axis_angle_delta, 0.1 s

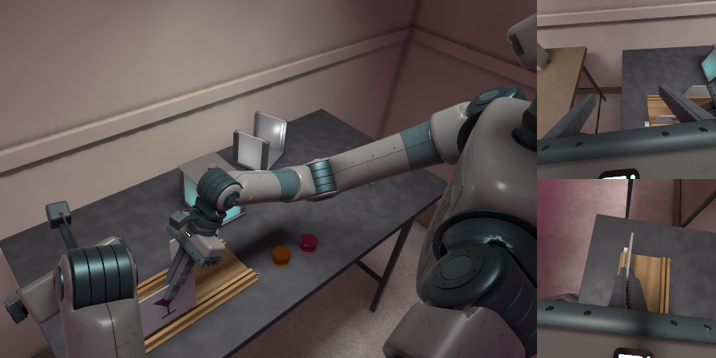R 579 206 140, 20 48 -86, 92 -39 0, 3. L 646 375 345, 69 -24 -69, -29 -96 4, 128. Camera 204 622 908, 30 -72 -63, -90 -44 8

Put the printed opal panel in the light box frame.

right position: 0.4 -3.4 4.8; rotation: -0.07 0.06 1.00 1.0; gripper: 0.0
left position: 0.0 0.0 0.0; rotation: 0.98 0.03 -0.17 0.1
